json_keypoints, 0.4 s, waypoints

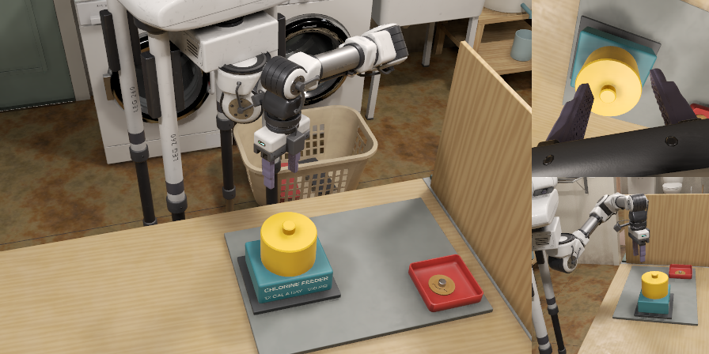R 570 -110 259, 0 -1 -100, -23 97 -1, 60. Base. Camera 1411 -679 1110, -64 41 -65, 54 84 0
{"arm": {"points": [569.1, -109.0, 378.6, 578.9, -149.1, 259.0, 560.2, -71.4, 258.1]}, "base": [0.0, 0.0, 0.000]}

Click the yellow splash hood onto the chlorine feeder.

{"arm": {"points": [566.1, -107.5, 379.3, 575.4, -147.5, 259.7, 556.7, -69.8, 259.0]}, "base": [0.1, 0.1, 0.000]}
